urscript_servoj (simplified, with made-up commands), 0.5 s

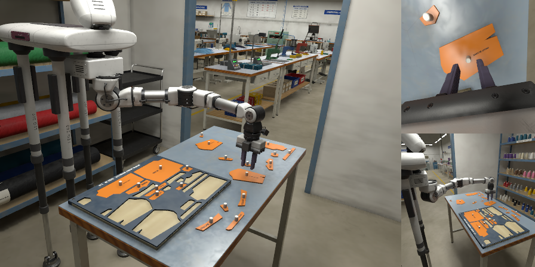R joints -41 94 93 55 84 90 82, 891 151 56, -1 0 -100, 99 -10 -1, 34. Torso joints 597. Base. Camera 1305 -954 622, -48 81 -35, 85 53 6
servoj([-0.7078, 1.6389, 1.6313, 0.9594, 1.4745, 1.5679, 1.4230])
rq_move(177)
set_torso([0.597])
set_base([0.000, 0.000, 0.0000])

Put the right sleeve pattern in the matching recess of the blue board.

servoj([-0.7146, 1.5912, 1.6547, 0.9719, 1.4996, 1.5133, 1.4175])
set_base([0.000, 0.000, -0.0002])
